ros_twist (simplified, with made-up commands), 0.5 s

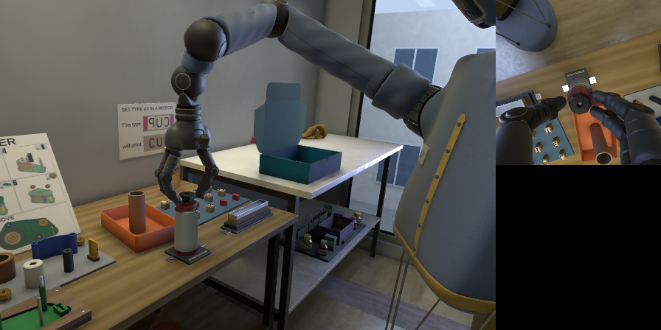R 698 -2 161, 0 0 -100, 76 65 0, 42, tips 0 -32 176, 15 32 178, -15 32 178. Camera 460 764 438, 12 -96 -25, -99 -13 5

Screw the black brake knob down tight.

twist: {linear: {x: 0.005, y: -0.003, z: 0.001}, angular: {x: 0.01, y: 0.00, z: 1.82}}
gripper: {position: 0.045}
thumb: {thumb_x: 0.000, thumb_y: -0.001, thumb_z: 0.002}
index: {index_x: 0.000, index_y: -0.002, index_z: 0.000}
middle: {middle_x: 0.000, middle_y: -0.003, middle_z: 0.002}
